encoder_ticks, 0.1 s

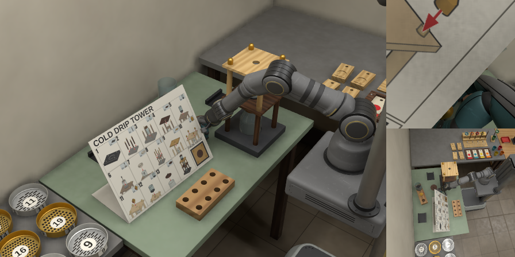R joints -20 62 -18 85 -58 4 89, 612 39 14, 0 0 -100, 96 -28 0, 32, tips 12 17 104, 20 62 105, 6 61 105. Torso joints 573. Base. Camera -259 1199 1237, 48 -61 -63, -79 -61 -1
1816,2750,1848,3014,1391,2098,3065,32,12,17,104,20,62,105,6,61,105,573,0,0,2048

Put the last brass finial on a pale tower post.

1816,2750,1848,3014,1391,2097,3065,22,13,22,104,20,57,105,5,55,105,573,0,0,2048
